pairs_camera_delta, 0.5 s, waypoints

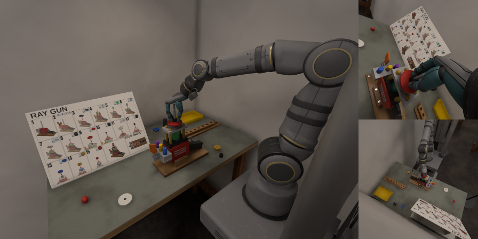R -20 -6 662, 1 89 45, -92 -18 36, 12, tips 13 22 105, 21 47 106, 6 46 107. Base. Camera 507, -3 -89 -45

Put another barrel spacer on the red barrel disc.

position x=-2 y=-54 z=-28 rotation rx=+0.0 ry=+0.1 rz=+0.1 grip=+15 thumb thumb_x=+0 thumb_y=-8 thumb_z=-1 index index_x=-1 index_y=+11 index_z=-1 middle middle_x=+0 middle_y=+12 middle_z=-1 | base forward=+0 left=+0 turn_left=+0.0
